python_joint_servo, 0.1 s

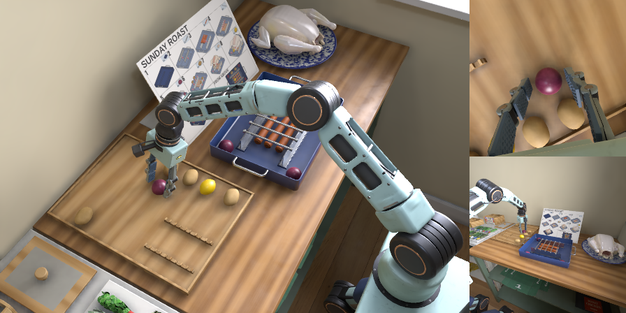R joints 20 58 32 65 -21 54 -69, 708 12 40, 16 17 -97, 96 -24 12, 59. Torso joints 351. Base. Camera 130 609 1148, 31 -55 -78, -87 -49 0
arm.servo_j([0.347, 1.005, 0.564, 1.142, -0.358, 0.936, -1.201])
arm.gripper.move(0.059)
torso.move(0.351)
base.move(0.000, 0.000, 0.000)

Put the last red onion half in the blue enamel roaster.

arm.servo_j([0.349, 1.005, 0.565, 1.143, -0.357, 0.936, -1.202])
arm.gripper.move(0.039)
